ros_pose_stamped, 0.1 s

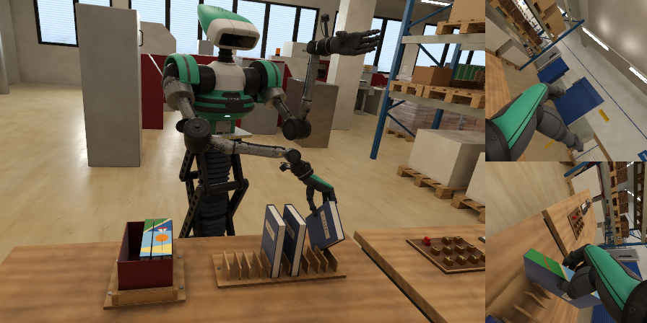R 566 88 162, 45 -16 -88, 26 96 -4, 20, tips 17 29 124, 23 64 126, 5 63 124, -13 61 121, -27 61 109. L 504 178 747, 74 -66 12, -66 -75 -8, 96, tips 15 12 123, 21 -106 124, 4 -106 125, -13 -107 122, -28 -104 102. Base. Camera 1193 -705 662, -77 55 -33, 55 83 9
right_pose: {position: {x: 0.5663, y: 0.0879, z: 0.1622}, orientation: {x: 0.123, y: 0.961, z: -0.054, w: 0.242}}
right_gripper: {position: 0.0198}
right_thumb: {thumb_x: 0.0169, thumb_y: 0.0290, thumb_z: 0.1242}
right_index: {index_x: 0.0232, index_y: 0.0643, index_z: 0.1258}
right_middle: {middle_x: 0.0047, middle_y: 0.0632, middle_z: 0.1242}
right_ring: {ring_x: -0.0126, ring_y: 0.0613, ring_z: 0.1213}
right_little: {little_x: -0.0267, little_y: 0.0605, little_z: 0.1093}
left_pose: {position: {x: 0.5045, y: 0.1781, z: 0.7470}, orientation: {x: 0.609, y: -0.262, z: 0.709, w: 0.239}}
left_gripper: {position: 0.0960}
left_thumb: {thumb_x: 0.0151, thumb_y: 0.0120, thumb_z: 0.1231}
left_index: {index_x: 0.0211, index_y: -0.1056, index_z: 0.1242}
left_middle: {middle_x: 0.0040, middle_y: -0.1062, middle_z: 0.1253}
left_ring: {ring_x: -0.0126, ring_y: -0.1069, ring_z: 0.1215}
left_little: {little_x: -0.0281, little_y: -0.1044, little_z: 0.1022}
base: {forward: 0.0000, left: 0.0000, turn_left: 0.000}

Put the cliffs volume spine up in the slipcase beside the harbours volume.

right_pose: {position: {x: 0.5702, y: 0.0879, z: 0.1954}, orientation: {x: 0.126, y: 0.983, z: -0.026, w: 0.132}}
right_gripper: {position: 0.0049}
right_thumb: {thumb_x: 0.0176, thumb_y: 0.0678, thumb_z: 0.1053}
right_index: {index_x: 0.0196, index_y: 0.0390, index_z: 0.1157}
right_middle: {middle_x: 0.0049, middle_y: 0.0566, middle_z: 0.1220}
right_ring: {ring_x: -0.0115, ring_y: 0.0562, ring_z: 0.1194}
right_little: {little_x: -0.0264, little_y: 0.0596, little_z: 0.1091}
left_pose: {position: {x: 0.5040, y: 0.1781, z: 0.7471}, orientation: {x: 0.609, y: -0.262, z: 0.709, w: 0.239}}
base: {forward: 0.0000, left: -0.0001, turn_left: 0.000}
